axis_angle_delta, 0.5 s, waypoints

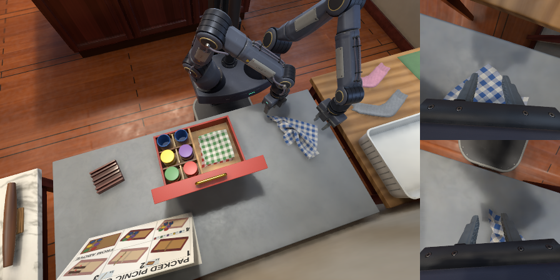R 352 62 870, 0 0 -100, -36 93 0, 40. L 488 256 855, 1 0 -100, 98 20 1, 44. Base. Camera 758 -345 1730, -36 10 -93, 30 95 -2

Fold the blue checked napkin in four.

right position: 0.4 0.2 -3.1; rotation: 0.01 0.00 1.00 14.8
left position: -0.5 0.4 -2.0; rotation: -0.09 0.15 0.99 1.6
base: 0.0 0.0 0.0
